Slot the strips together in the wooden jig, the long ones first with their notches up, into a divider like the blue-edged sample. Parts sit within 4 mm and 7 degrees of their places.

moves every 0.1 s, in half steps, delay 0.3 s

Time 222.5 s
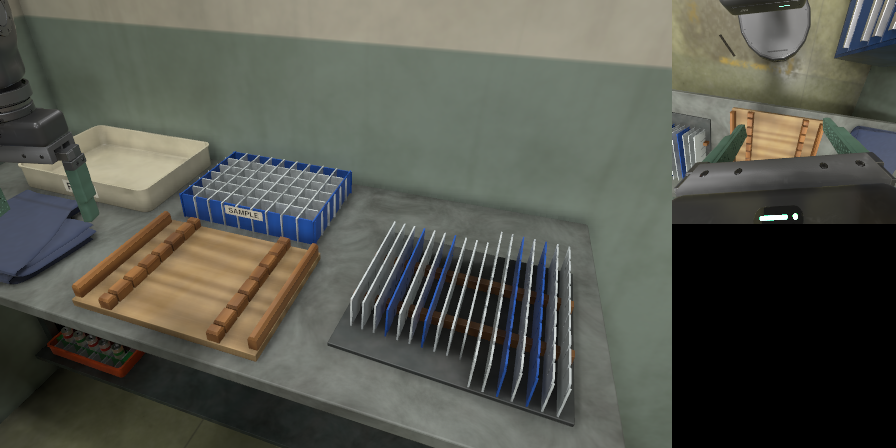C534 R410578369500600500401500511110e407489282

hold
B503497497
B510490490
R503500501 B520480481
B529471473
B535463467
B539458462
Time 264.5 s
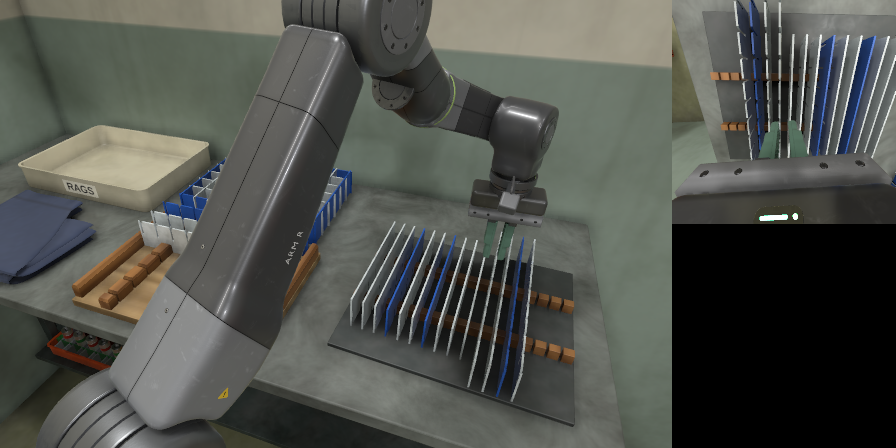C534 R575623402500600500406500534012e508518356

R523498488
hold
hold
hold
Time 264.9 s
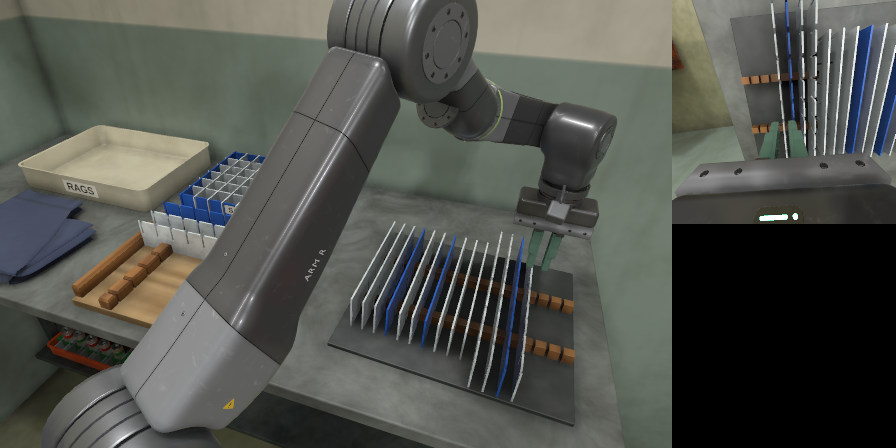C534 R587623397499600500408499539012e515523355

hold
hold
hold
R493498500
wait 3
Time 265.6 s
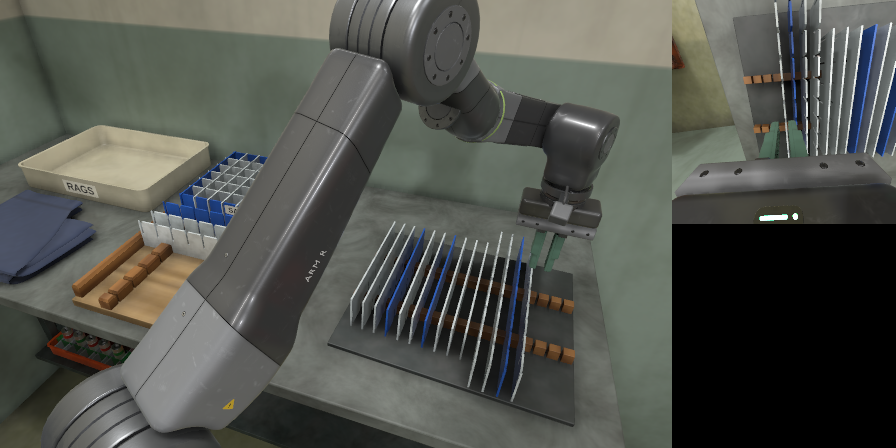C534 R587623397500600500408500539012e515522355

R497514500
R497534500
R499558498
R499572498
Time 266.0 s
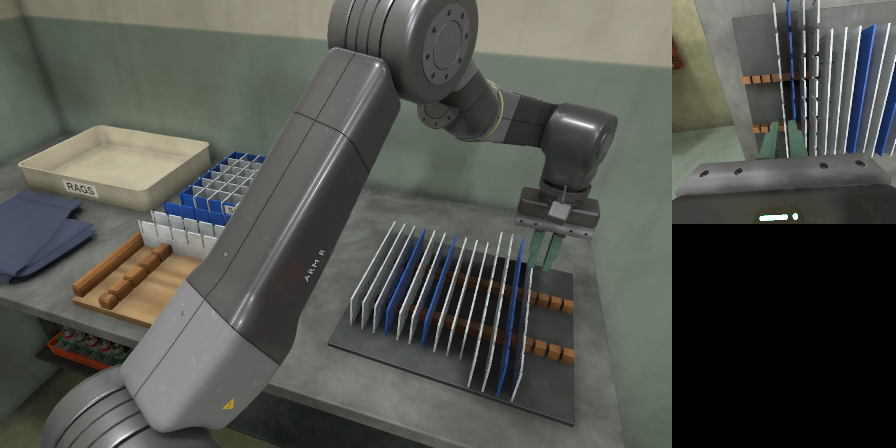C534 R586624397500600500408500539012e515523355

R499570498499502498500
R497554500
R497540500
R499530498
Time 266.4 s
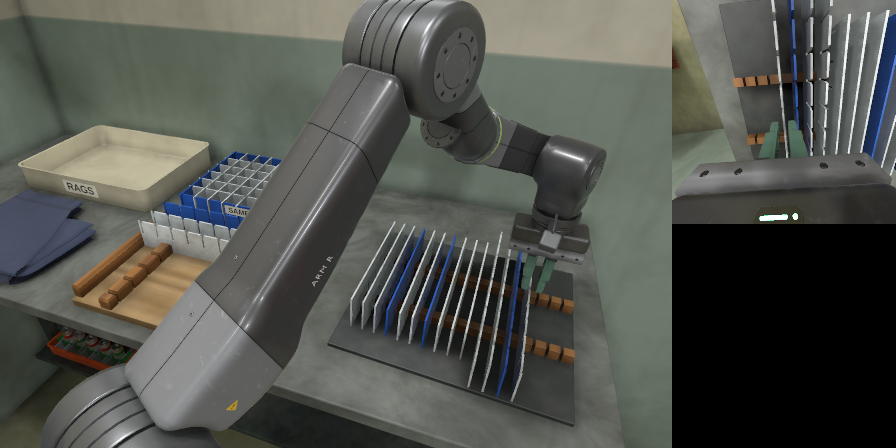C534 R587639397500600500408500540012e519529359

R499514498
R497502500
hold
R497498500500500500488
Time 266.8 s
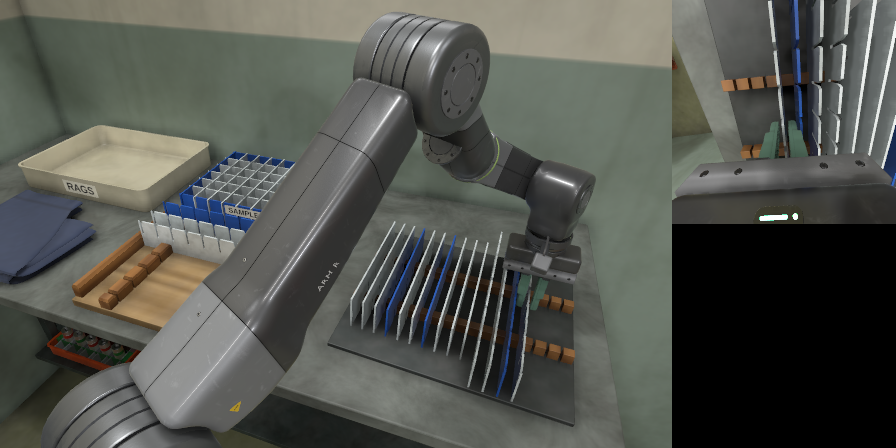C534 R587646397500600499408500540012e521532360

hold
hold
hold
hold
hold
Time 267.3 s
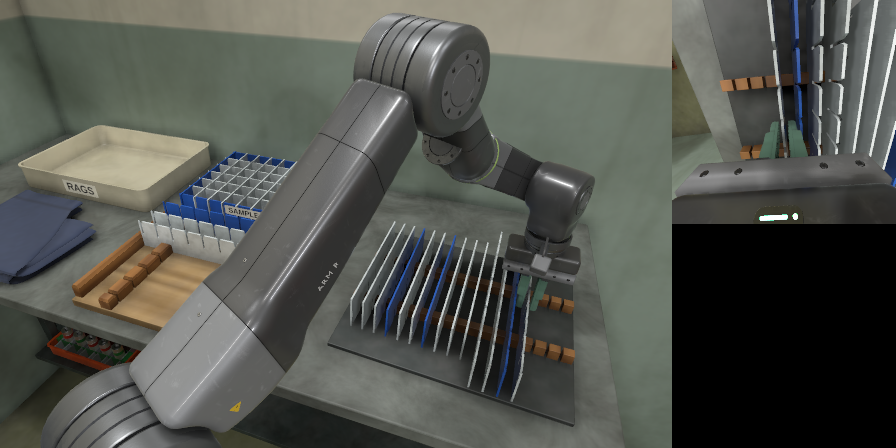C534 R587646397500600499408500540002e521532361

R498482497
R498460497
R497434500
R496414501
R480408503
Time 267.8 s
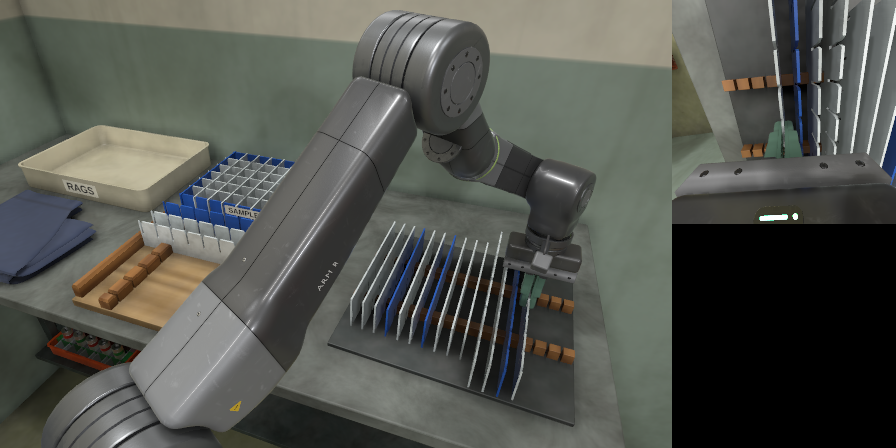C534 R587642397500600499408500540002e520530359

R458418507500498500500
R428448514500490500500
R404478519500482500500
R391494521500474500500
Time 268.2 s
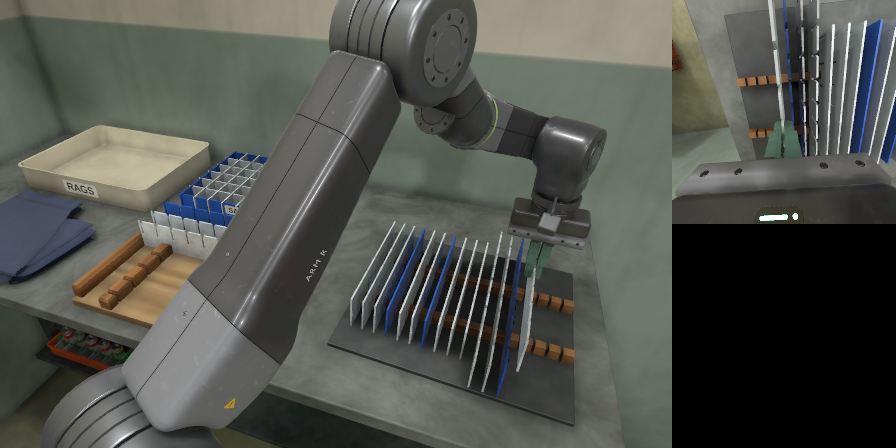C534 R582624398500600500408501539002e512521355

R391498521501468502500
R393498520501464502500
R393498520500462500500
R391498521500462500500
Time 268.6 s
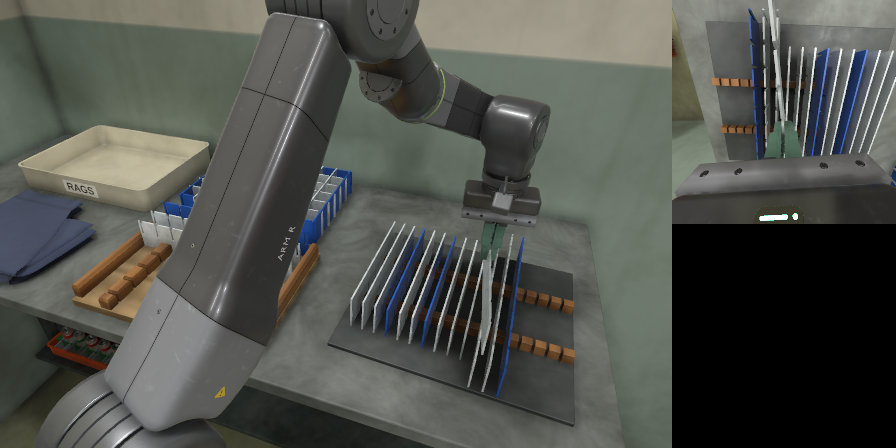C534 R560621403501600500402500521002e499512354

R391500521498464501500
R394500521500464503500
R394498521501462502500
R393498520500462500500
